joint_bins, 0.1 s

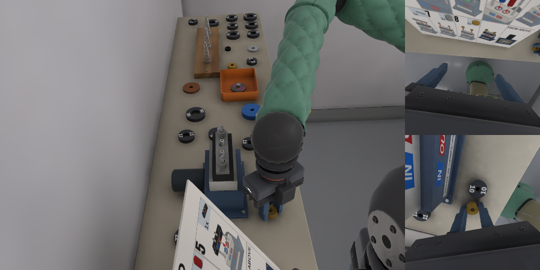R joints 107 35 -102 118 -79 82 -48, 643 -37 18, 0 0 -100, -78 -63 0, 27. L joints 120 60 -89 125 -62 103 -112, 553 264 233, 0 0 -100, 0 -100 0, 110. Torso joints 466. Camera 666 402 633, 18 -72 -67, -98 -17 -8

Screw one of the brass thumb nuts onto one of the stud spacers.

132 128 129 126 133 131 117 2 128 128 128 128 128 128 128 255 128
